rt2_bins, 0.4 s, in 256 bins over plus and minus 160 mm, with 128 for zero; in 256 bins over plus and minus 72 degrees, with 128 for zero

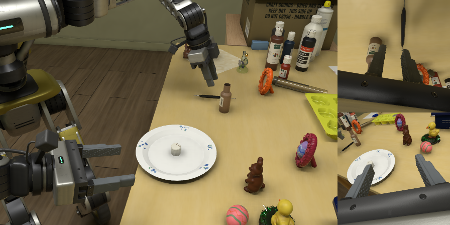R 515 84 142, 21 94 -26, 98 -22 0, 75. L 310 519 84, 25 26 -93, -50 86 11, 28. Camera 879 -76 541, -65 48 -59, 60 80 0

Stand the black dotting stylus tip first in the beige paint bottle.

0 128 128 128 128 128 128 81 105 128 92 130 106 150 190
